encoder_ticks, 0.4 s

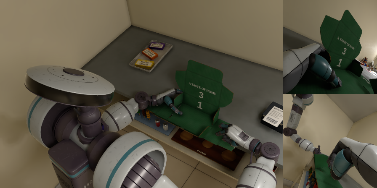R joints 20 31 -13 87 123 -77 -88, 559 -151 938, 5 80 -59, 1 59 81, 0, tips 30 55 100, 26 59 153, 8 54 93. L joints 13 24 -11 89 101 -38 -14, 655 133 880, 13 -92 -36, -97 -4 -25, 96, tips 35 0 152, 30 -116 155, 6 -116 154. Torso joints 566. Base. Camera -254 -645 2215, 44 55 -71, 67 -73 -15
2274,2404,1900,3042,3446,1166,1048,0,30,55,100,26,59,153,8,54,93,2191,2319,1928,3066,3195,1621,1888,96,35,0,152,30,-116,155,6,-116,154,566,0,0,2048

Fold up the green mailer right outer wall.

2120,2340,2035,3036,3554,1184,916,0,30,55,99,26,59,154,8,54,93,2190,2311,1935,3056,3204,1612,1848,109,16,13,148,30,-116,155,6,-116,154,565,0,0,2048
